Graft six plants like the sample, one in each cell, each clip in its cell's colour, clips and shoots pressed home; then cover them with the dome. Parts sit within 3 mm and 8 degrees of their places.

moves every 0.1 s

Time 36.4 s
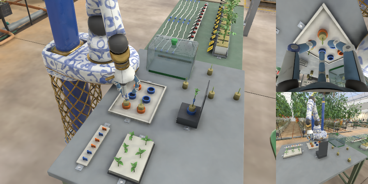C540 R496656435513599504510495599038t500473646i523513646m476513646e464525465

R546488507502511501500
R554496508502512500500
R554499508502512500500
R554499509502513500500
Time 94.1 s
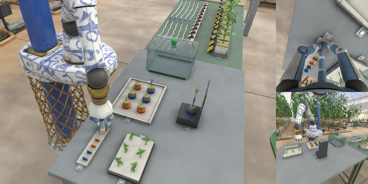C540 R471673400500600500594500466003t500491646i509505646m492505647e454542440

R500493502500503500500t500505497
R501487505500505500500t500504498i494497497
R504484517500512500500
R507483530500519500500
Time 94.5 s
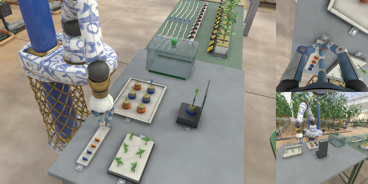C540 R472667405500600500588500453003t500491646i509505646m492504646e454538445

R510483542500525500500
R512485549500528500500
R514486551501529500500
R516486551501530500500
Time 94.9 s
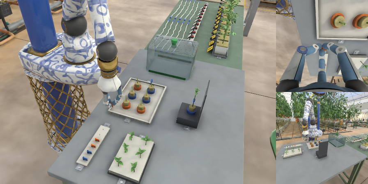C540 R477662424501600499565499424003t500491646i509505646m492504646e457530461

R519486549501530501500
R522485548500530500500
R525485546500530500500
R528486545501530500500
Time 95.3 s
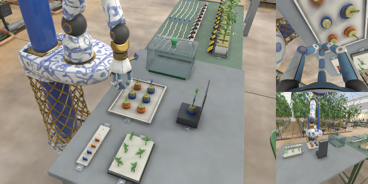C540 R488654448500600499519499402003t500491646i509505646m492504646e456525478

R531487543501530500500
R533487541500529500500
R530489537500526499500
R526492532501523499500
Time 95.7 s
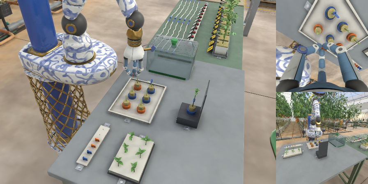C540 R502649465500600499478499403003t500491646i509505646m492504646e455524487

R517499521501516499500
R510505511501510500500
R504506504
R501504501500501499500
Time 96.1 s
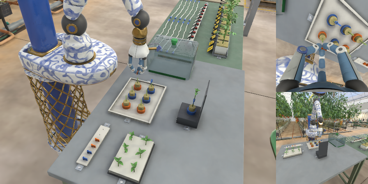C540 R505651470499600500465500406003t500491646i509505646m492504646e459525489

R500502500
R500501500m506498497
hold
hold
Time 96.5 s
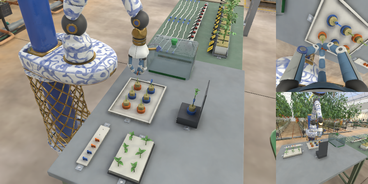C540 R506651470500600500465500406003t500491646i509505646m492505646e459525489

hold
hold
R500505499
R501510498
R501509499
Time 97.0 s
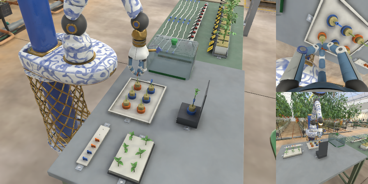C540 R506654469500600500465500406003t500491646i509505646m492505646e461526488

R500505500
R499504500
R499503500
R499502500
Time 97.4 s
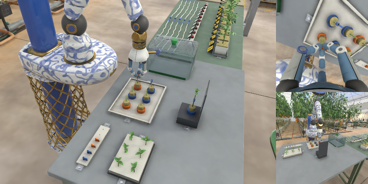C540 R506656469500600500465500406003t500491646i509505646m492505646e463527488

R499501500
R499501500
R499502500
hold
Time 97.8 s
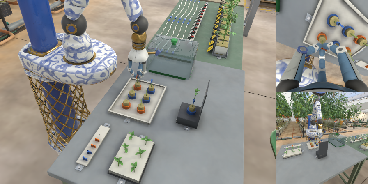C540 R505657469501600500465500406003t500491646i509505646m492505646e464527488

R500501500
R500501500
hold
hold
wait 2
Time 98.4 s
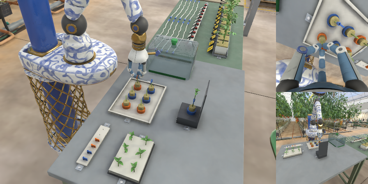C540 R505657469501600500465500406003t500491646i509505646m492505646e464527488

R500502500
R501503500
R501504500
R500503500
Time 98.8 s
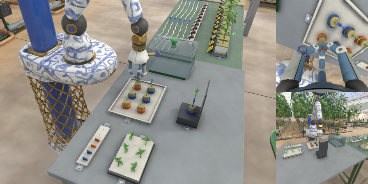C540 R505658469500600500465500406003t500491646i509505646m492505646e465527488

hold
hold
R500499499
R500497500
R500496500
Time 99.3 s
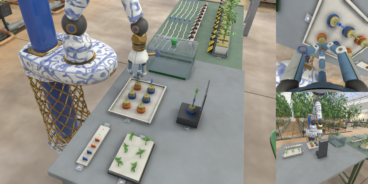C540 R505658469501600500465500406003t500491646i509505646m492505646e465527488

R500495500
hold
hold
hold
R500501500t500503499i493497496m506496496
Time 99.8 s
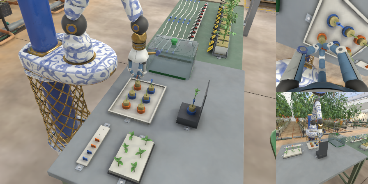C540 R505657469501600500465500406003t500491646i509505646m492505646e464527488

R500503500
R500504500
R500503500t500503499i495498498m505498498
Rt500501499i498499499m502500499
